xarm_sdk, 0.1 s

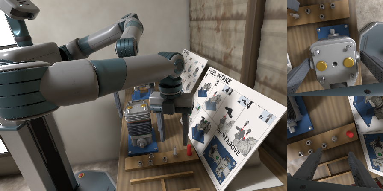R 698 -211 112, 0 1 -100, 98 -22 0, 66. L 547 -83 151, 0 -1 -100, -97 -25 0, 126. Base. Camera 730 -701 493, -21 89 -39, 98 18 -13
right.set_servo_cartesian([698.1, -211.3, 112.0, -179.9, -0.4, 77.3])
right.set_gripper_position(436)
left.set_servo_cartesian([547.3, -83.5, 151.0, -179.9, -0.3, -75.7])
left.set_gripper_position(835)
base.move(0.0, 0.0, 0.0)

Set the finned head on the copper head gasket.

right.set_servo_cartesian([688.2, -211.0, 104.7, -179.9, -0.4, 77.3])
right.set_gripper_position(170)
left.set_servo_cartesian([547.1, -82.0, 174.0, -179.8, -0.3, -75.7])
